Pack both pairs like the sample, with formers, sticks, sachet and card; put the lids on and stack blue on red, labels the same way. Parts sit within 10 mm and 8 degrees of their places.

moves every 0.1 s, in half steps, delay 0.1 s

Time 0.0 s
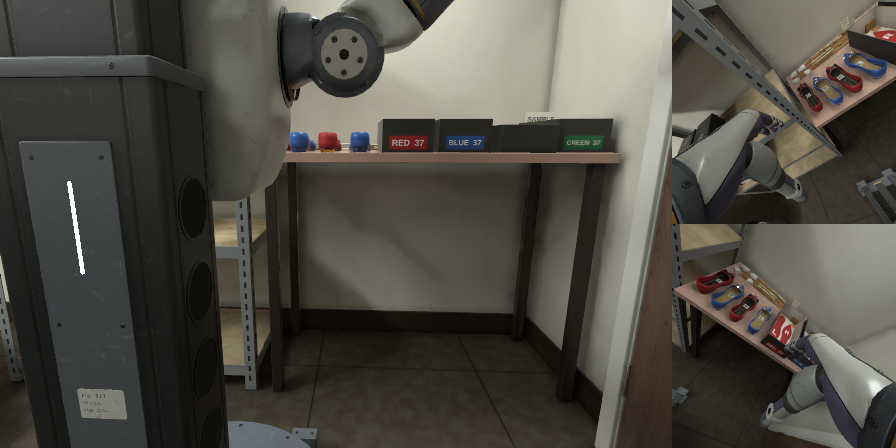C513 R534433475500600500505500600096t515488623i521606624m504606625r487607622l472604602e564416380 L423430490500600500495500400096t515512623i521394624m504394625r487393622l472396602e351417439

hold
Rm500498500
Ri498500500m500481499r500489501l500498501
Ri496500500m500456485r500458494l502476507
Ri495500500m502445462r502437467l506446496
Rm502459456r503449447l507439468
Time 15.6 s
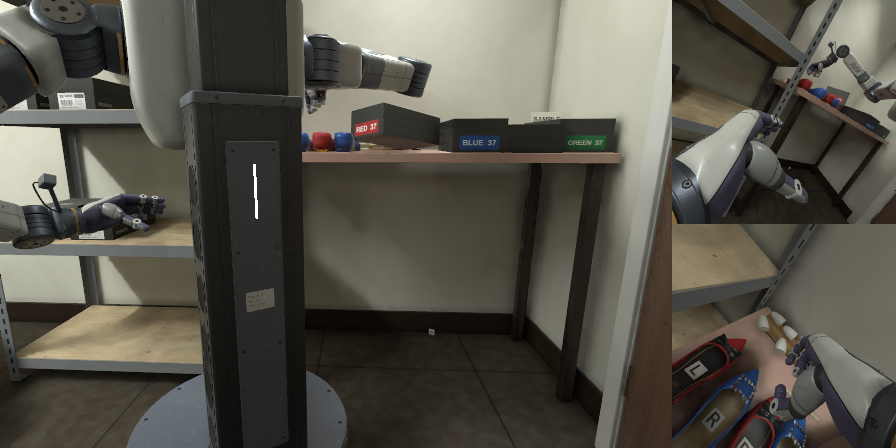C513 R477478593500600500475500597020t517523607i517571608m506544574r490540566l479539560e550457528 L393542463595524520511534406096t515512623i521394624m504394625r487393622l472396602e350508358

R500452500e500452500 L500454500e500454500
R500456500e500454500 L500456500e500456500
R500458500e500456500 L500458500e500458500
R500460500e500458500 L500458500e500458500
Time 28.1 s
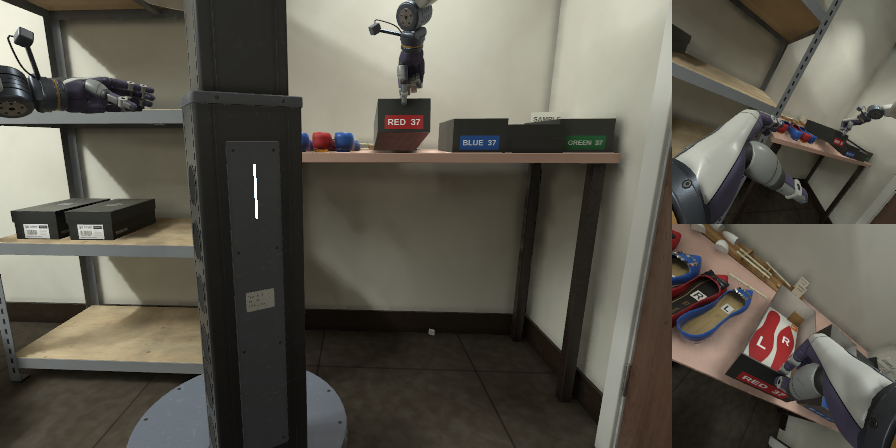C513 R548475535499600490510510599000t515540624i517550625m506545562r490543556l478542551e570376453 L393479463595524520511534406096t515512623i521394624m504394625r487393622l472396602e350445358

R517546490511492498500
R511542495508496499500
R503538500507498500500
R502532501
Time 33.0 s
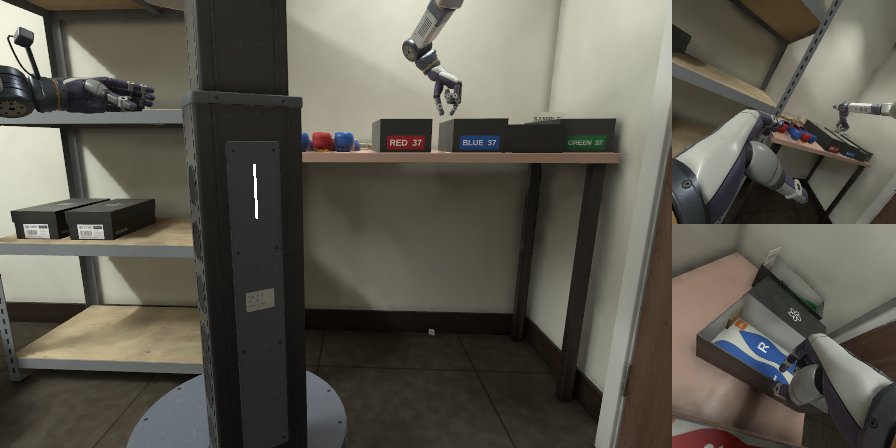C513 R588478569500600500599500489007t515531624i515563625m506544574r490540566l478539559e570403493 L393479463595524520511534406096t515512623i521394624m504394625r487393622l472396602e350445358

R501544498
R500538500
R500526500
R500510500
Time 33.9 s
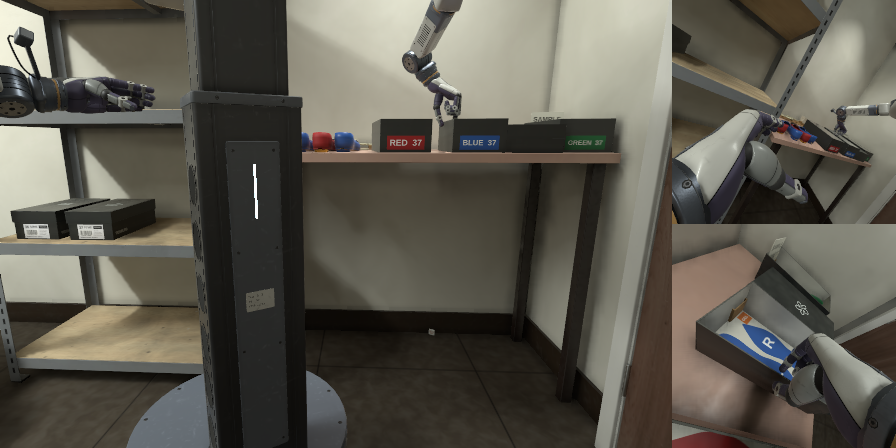C513 R588487569500600500599500490007t515532624i515563625m506544574r490540566l478539559e569402497 L393479463595524520511534406096t515512623i521394624m504394625r487393622l472396602e350445358

Rt500504500i500495500
Rt500504500i501495500
Rt500504500i501495500
Rt500504500i501495500
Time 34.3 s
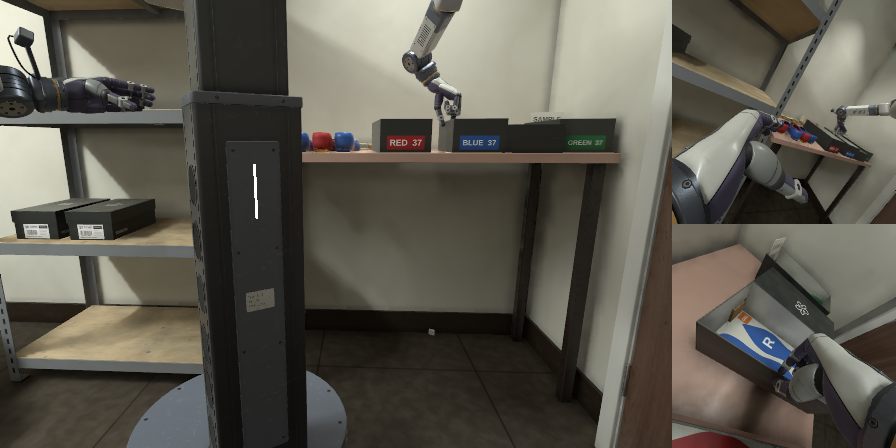C513 R588487569500600500599500490000t515537624i516557626m506544574r490540566l478539559e569402497 L393479463595524520511534406096t515512623i521394624m504394625r487393622l472396602e350445358

Rt500504500i500495500
Rt500502499i500498499
R500500500t501507497i501493497m500500499r500500498l500500499
R490500500t501513495i502487494m500500497r500500497l501500497e499490504
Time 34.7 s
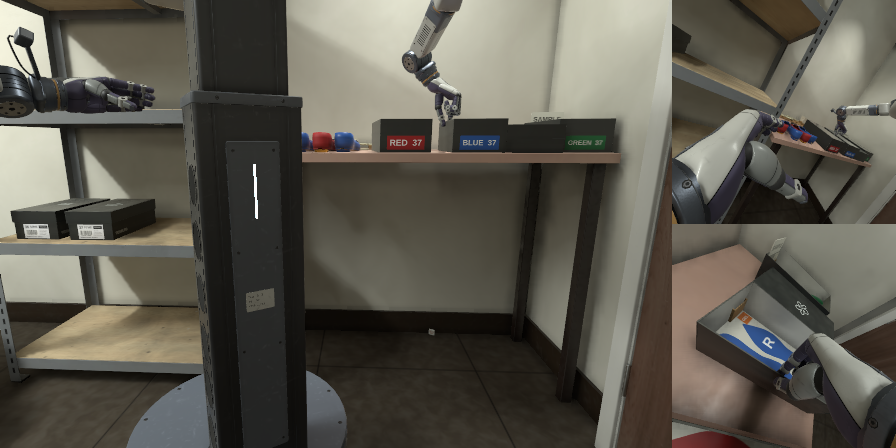C513 R588487569500600500599500490000t515538625i516552626m506544574r490540566l478539559e569402497 L393479463595524520511534406096t515512623i521394624m504394625r487393622l472396602e350445358

R479500502500498500500t502517493i503487493e498488506
R470500504500496500500t502518493i502489494m500500497r500500497e497488510
R472500505500496500500m500500497r500500497l501501498
R472500505500496500500t501515494i502486493m500500497l501500498
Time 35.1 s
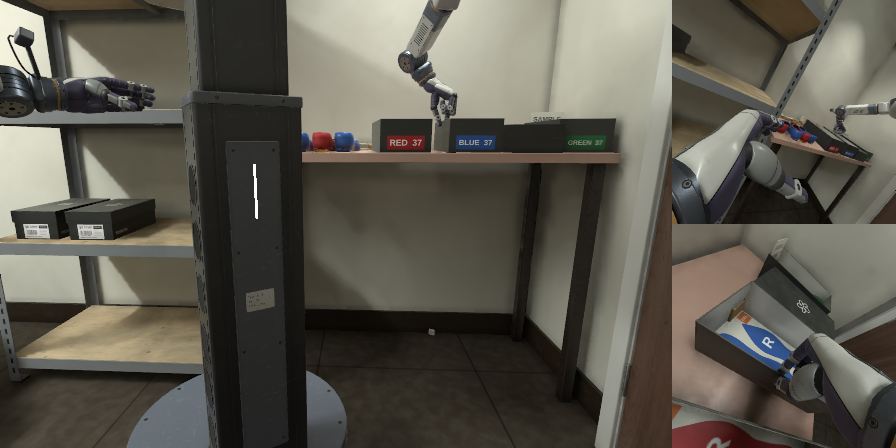C513 R584487570500600500600500491000t516540623i517552625m506544570r490540563l479539556e569400499 L393479463595524520511534406096t515512623i521394624m504394625r487393622l472396602e350445358

R472498505500496500500t502513495m500500497r500500497l500500498
R473500503500496500500t501513495m500500497l500500498
R476500503500496500500
R483500503m500500497r500501497l500501498
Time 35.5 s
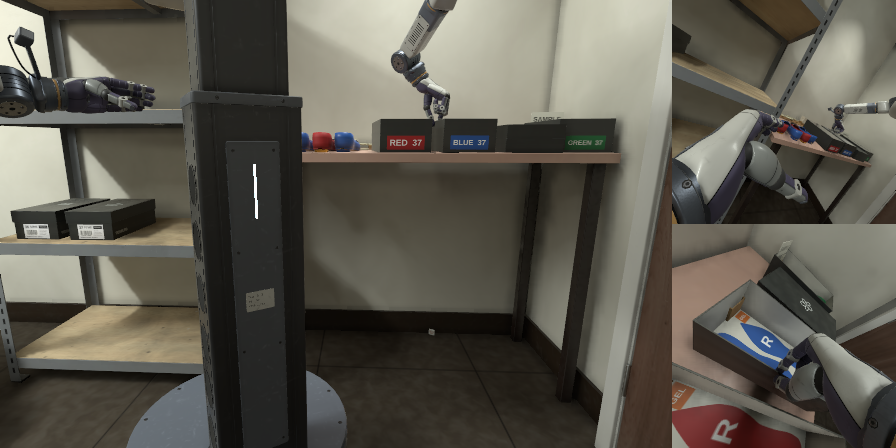C513 R579487570500600500600500494000t517541623i521552625m506544567r490540559l479540554e568399500 L393479463595524520511534406096t515512623i521394624m504394625r487393622l472396602e350445358

hold
hold
Rt500514495m500501498r499501499l500501499
hold
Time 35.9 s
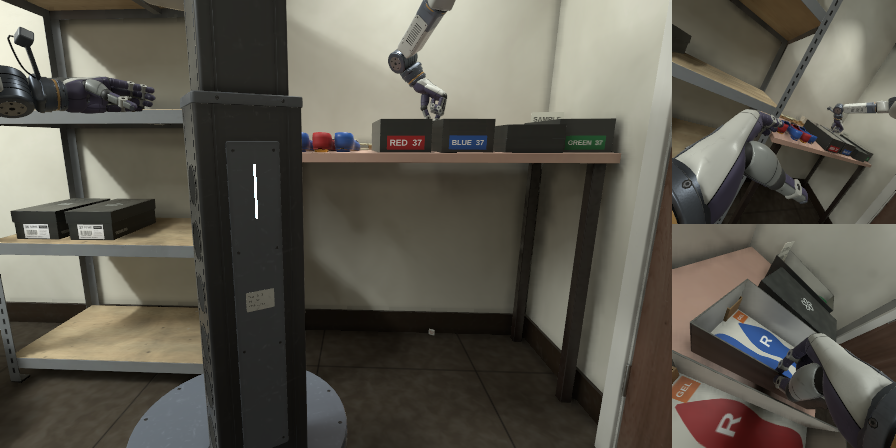C513 R577487571500600500600500494000t517541623i522552625m506544564r490541557l479541552e568399501 L393479463595524520511534406096t515512623i521394624m504394625r487393622l472396602e350445358

Rt500507498i498492497m500500499
Rt500500499i500499500m500499501r501499500l500499501
Rt500498500i501502500
Rt500496500i501504500
Rt500496500i501504500
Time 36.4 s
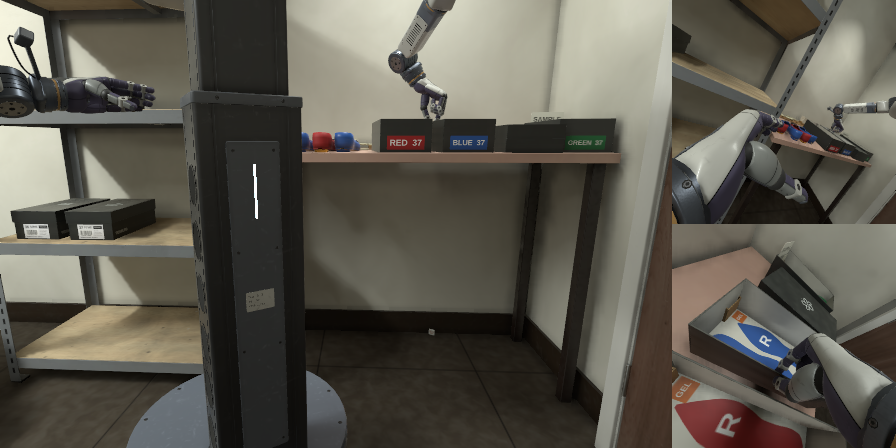C513 R577487571500600500600500494000t517538624i522554625m506544564r491541557l478540552e568399501 L393479463595524520511534406096t515512623i521394624m504394625r487393622l472396602e350445358

Ri500504500m500500501r500500501
Rt499497500i498504500m500500505r499500503l501499502
Ri497504500m500500506r499499504l501499505
R500490500t498498500i496503500m500500506r499500506
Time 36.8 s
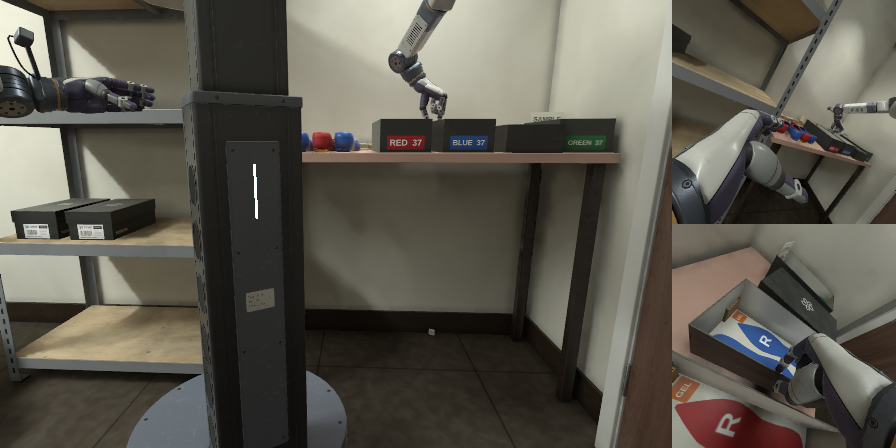C513 R577487571500600500600500494002t517534624i521559625m506543567r490540559l479540553e568399501 L393479463595524520511534406096t515512623i521394624m504394625r487393622l472396602e350445358

R500470500m500500505r500500505
R500458500t499499501i498501500m500500504l500500503
R501458498i497500500r500500502l500500502
R500470500i498500500r500500502l500500502
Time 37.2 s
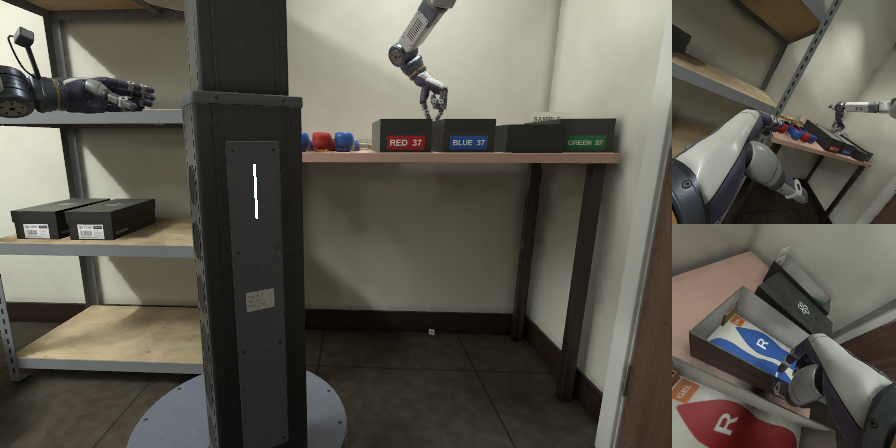C513 R577481571500600500600500494005t515533624i517561625m506543573r490540564l479539558e569399498 L393479463595524520511534406096t515512623i521394624m504394625r487393622l472396602e350445358

R500484500m500500501
hold
hold
hold
R488496514497482500500t500497500i500503500
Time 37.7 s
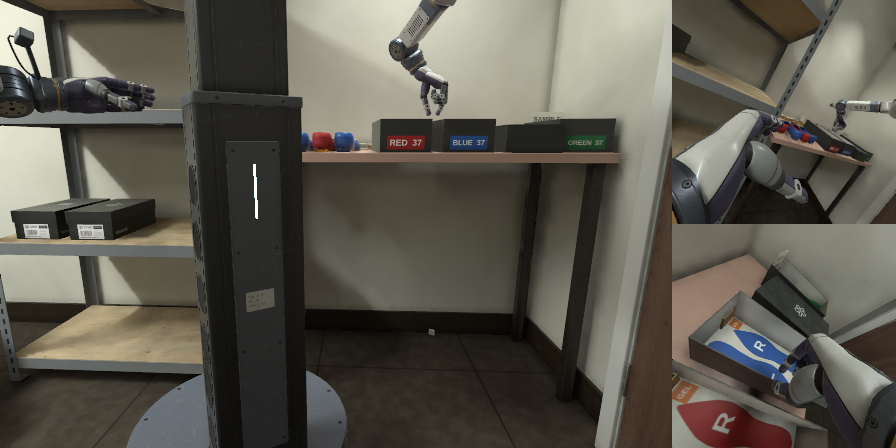C513 R577478570500600500600500494005t515533625i516561625m506543574r490540566l479539560e570399496 L393479463595524520511534406096t515512623i521394624m504394625r487393622l472396602e350445358

R475490529494464501500
R463484545493446500500
R456482552491438499500
R452480557491432496500
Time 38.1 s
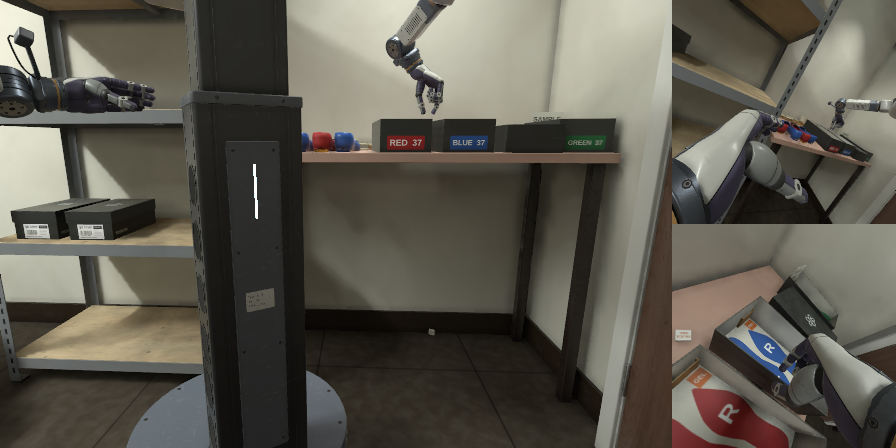C513 R573477575500600497599500516009t515530625i516564625m506543574r490540566l479539560e569399497 L393479463595524520511534406096t515512623i521394624m504394625r487393622l472396602e350445358

R450480557491432496500i499500500
R452478557493430495500
R452480554493432495500e494502513
R452480554493432493500e494504513
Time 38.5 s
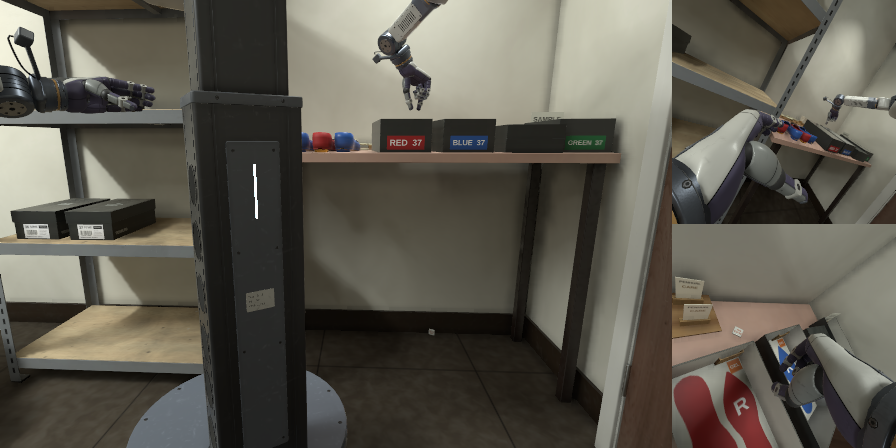C513 R564472586506599492580500559009t515530625i515564625m506543574r490540566l479539560e568398501 L393479463595524520511534406096t515512623i521394624m504394625r487393622l472396602e350445358

R452480554494432491500
R452480554496430492500
R452480554496430492500
R453480552497430490500
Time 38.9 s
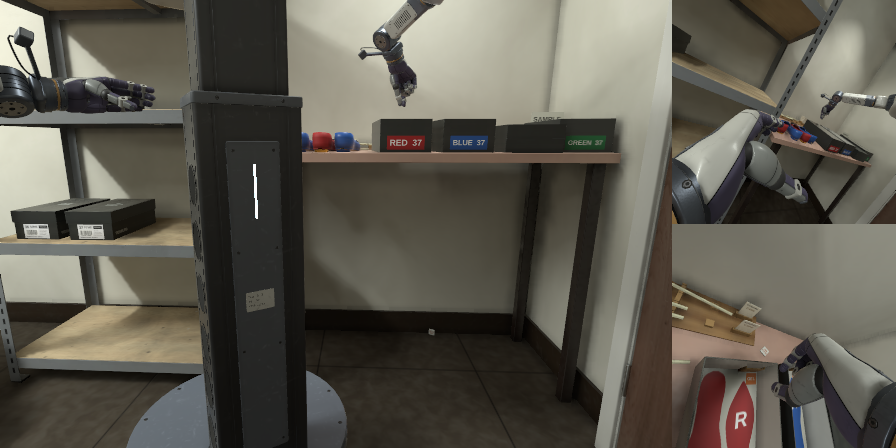C513 R554468597515599492544500590009t515530625i515564625m506543574r490540566l479539560e567398504 L393479463595524520511534406096t515512623i521394624m504394625r487393622l472396602e350445358

R453478552500432490500
R453480552501432491500
R451480551501432491500
R454480551501432491500
